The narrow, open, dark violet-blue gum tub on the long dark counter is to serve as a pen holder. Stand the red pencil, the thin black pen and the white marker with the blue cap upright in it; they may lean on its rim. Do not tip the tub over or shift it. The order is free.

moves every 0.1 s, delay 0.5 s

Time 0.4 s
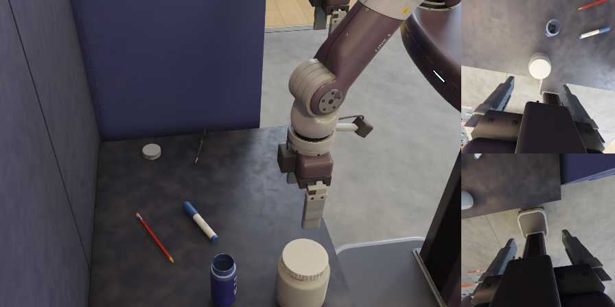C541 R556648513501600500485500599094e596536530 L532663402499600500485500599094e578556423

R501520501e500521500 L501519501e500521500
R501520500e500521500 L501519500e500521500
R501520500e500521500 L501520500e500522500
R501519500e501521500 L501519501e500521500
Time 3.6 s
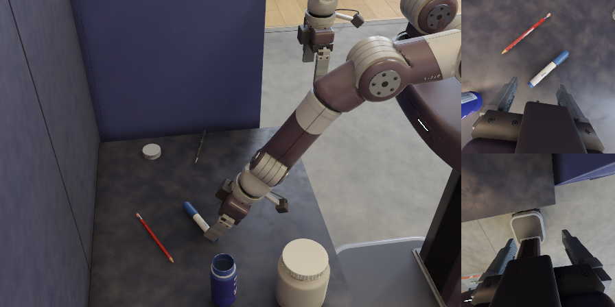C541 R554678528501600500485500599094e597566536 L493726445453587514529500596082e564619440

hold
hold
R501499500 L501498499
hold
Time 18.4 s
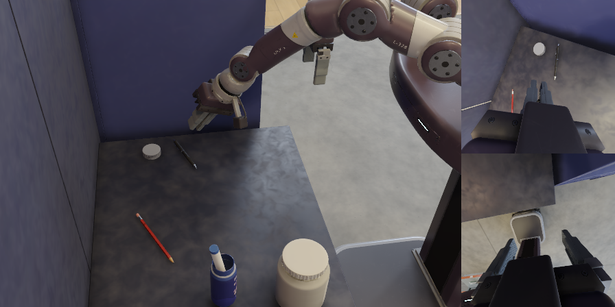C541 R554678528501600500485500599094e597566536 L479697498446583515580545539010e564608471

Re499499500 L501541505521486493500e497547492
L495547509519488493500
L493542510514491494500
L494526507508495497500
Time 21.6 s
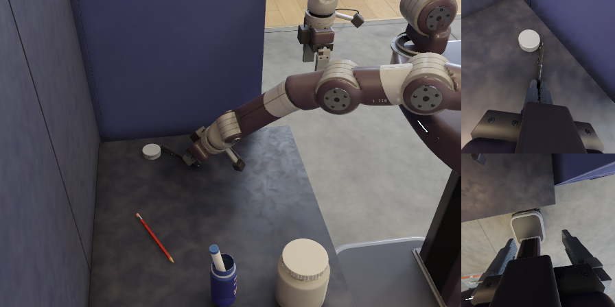C541 R554678528501600500485500599094e597566536 L474732507450578537562502578008e557646469

L508456470478514508500
L508458465477514507500
L508460462476514507500
L509461459475514506500
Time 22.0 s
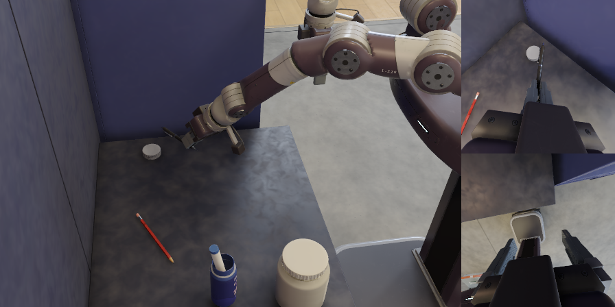C541 R554678528501600500485500599094e597566536 L474713502445579528571526565008e559628470

L510462455474515505500
L511464452473515505500
L512468451472515504500e518474485
Re499500500 L512471451472515502500
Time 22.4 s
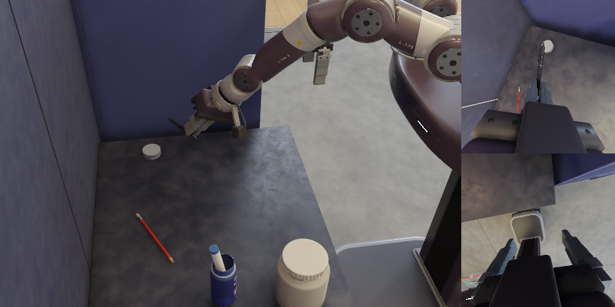C541 R554678528501600500485500599094e597566536 L478694489440579515578552535008e564606467

L512474450472515500500
L513478450472514499500
L513480451471514499500
L513483452471513498500
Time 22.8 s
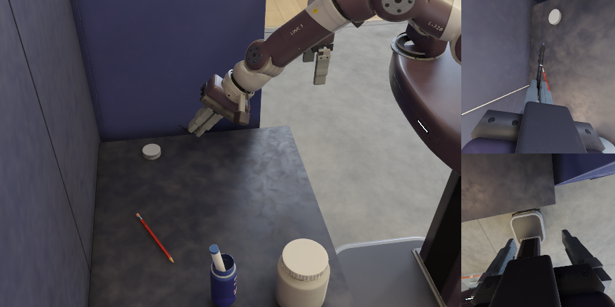C541 R554678528501600500485500599094e597566536 L483677468435576497576564488008e574590459

L512486455471512496500
L511490459472512495500
L510493462472512494500
L508495469476510494500
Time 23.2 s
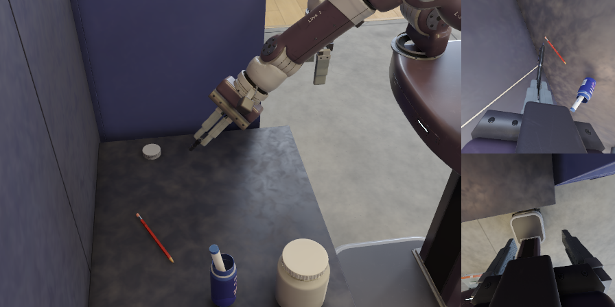C541 R554678528501600500485500599094e597566536 L487668449434573483570553452008e580584454

L505497480483506496500
L504499489490503498500
L502499496496502499500
hold
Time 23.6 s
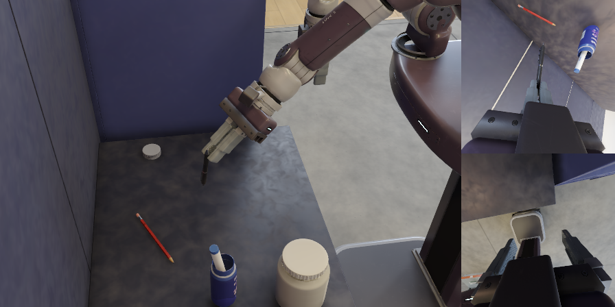C541 R554678528501600500485500599094e597566536 L492664431433566467560522423008e584580449

L501499500
hold
hold
hold
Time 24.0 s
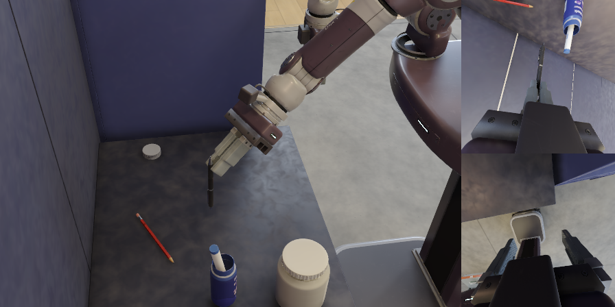C541 R554678527501600500485500599094e597566536 L494663423433562459553501415008e584581447

hold
hold
hold
L504498491
L507498481
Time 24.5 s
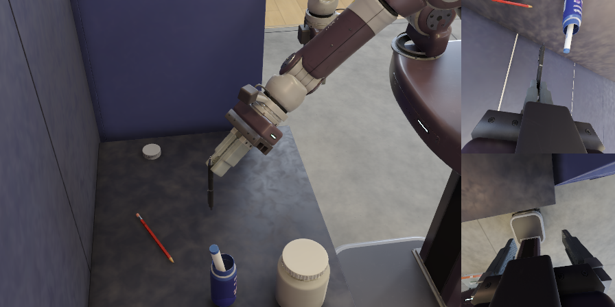C541 R554678528501600500485500599094e597566536 L494663423433562459552501415008e585581447

L510499469500500499500
L512501462
L510507470501499499500
L506514483
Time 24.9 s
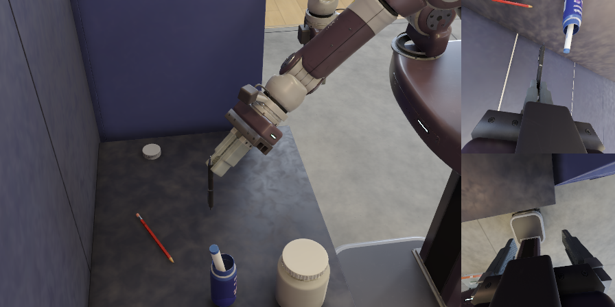C541 R554678528501600500485500599094e597566536 L494663423433562459552501415008e585581447

L503520494500500499500
L502523500
L502527502
L501530502
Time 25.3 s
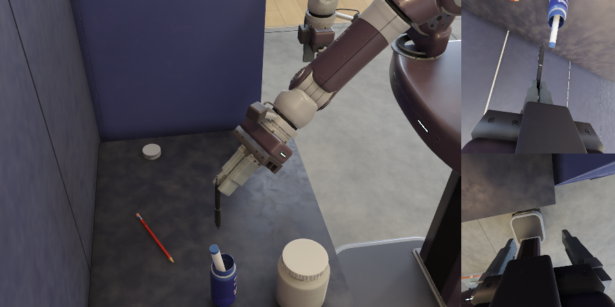C541 R554678527501600500485500599094e597566536 L498664409434563460553501415008e587580441

L501532502
L501533502e484521498
Re501501500 L501532502e488511499
Re502501500 L502531502e487523499
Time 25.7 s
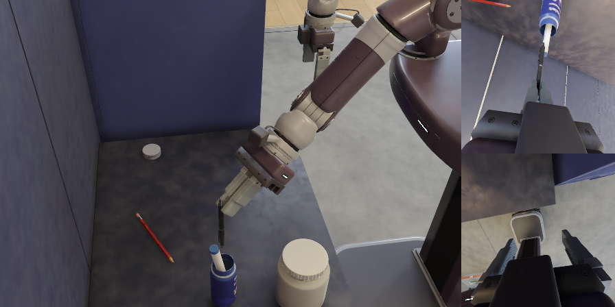C541 R554678527501600500485500599094e597566536 L499673407435564460553500415008e584585438

L502527501
L502521501
L501514500
L501508500500500500510
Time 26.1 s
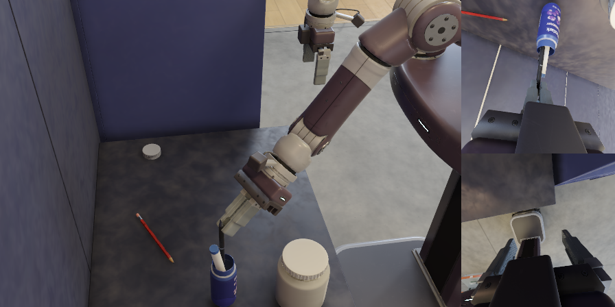C541 R554678527501600500485500599094e597566536 L499688407435564459553500415008e579594438

L501502500500500500509
hold
L501499501
hold
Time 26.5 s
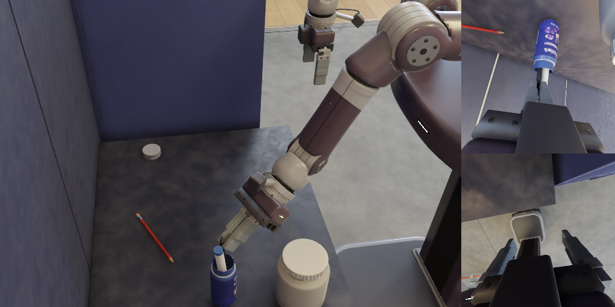C541 R554678527501600500485500599094e597566536 L500700407435565459553500415008e574602437

L501499500
hold
hold
hold
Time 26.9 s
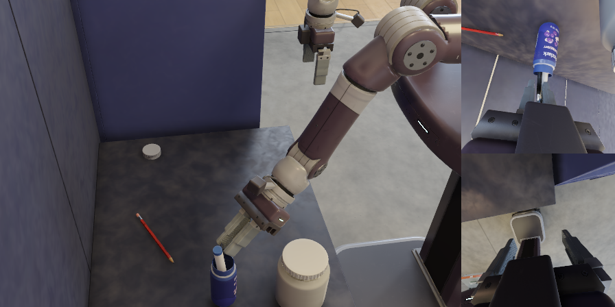C541 R554678527501600500485500599094e597566536 L500701407435564459553500415017e573604437

hold
hold
hold
hold
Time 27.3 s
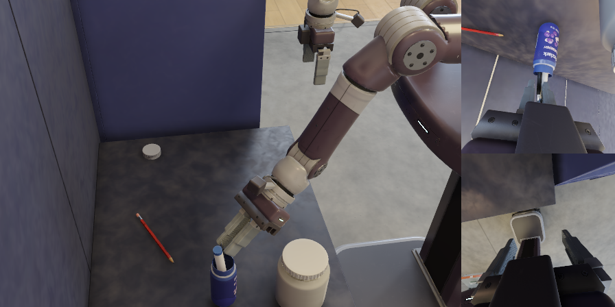C541 R554678527501600500485500599094e597566536 L500701407435564459553500415017e573604437

hold
hold
hold
hold
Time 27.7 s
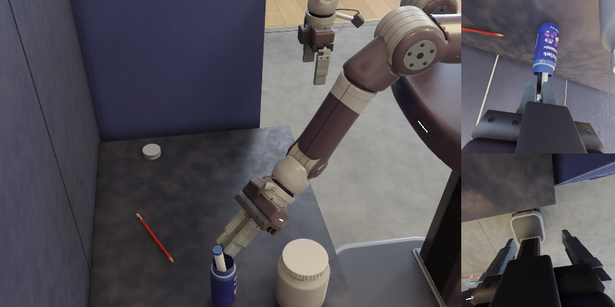C541 R554678527501600500485500599094e597566536 L500701407435564459553500415017e573604437

hold
hold
hold
hold
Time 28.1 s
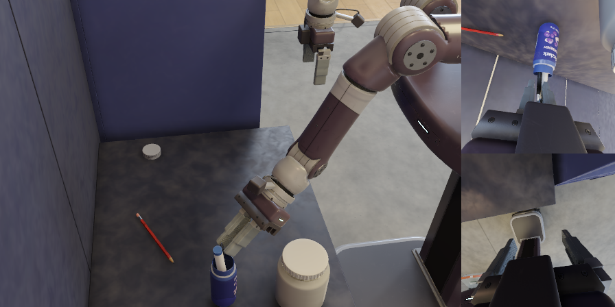C541 R554678527501600500485500599094e597566536 L500701407435564459553500415017e573604437

hold
hold
hold
hold
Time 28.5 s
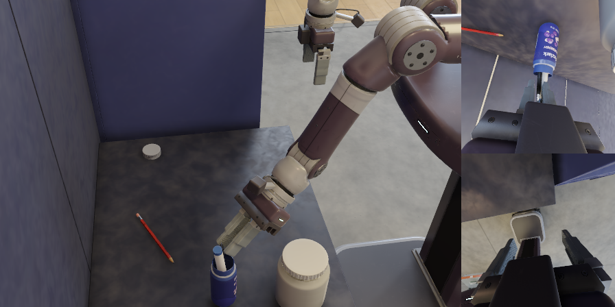C541 R554678527501600500485500599094e597566536 L500701407435564459553500415017e573604437

hold
hold
hold
hold
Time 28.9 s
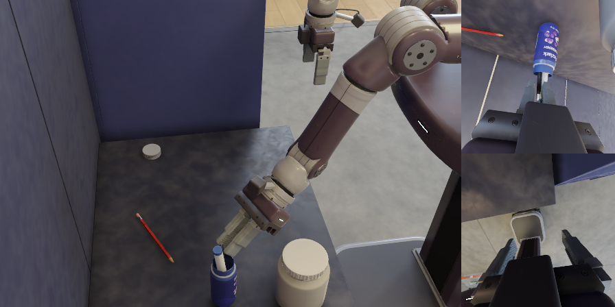C541 R554678527501600500485500599094e597566536 L500701407435564459553500415017e573604437

hold
hold
hold
hold
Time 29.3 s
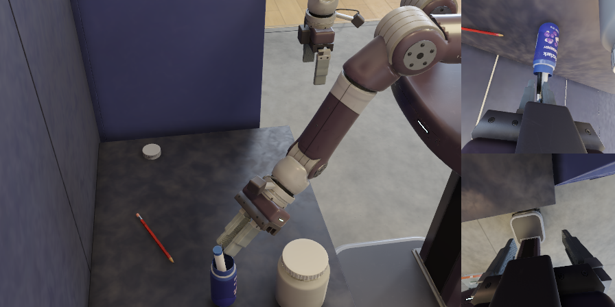C541 R554678527501600500485500599094e597566536 L500701407435564459553500415017e573604437

hold
hold
hold
hold
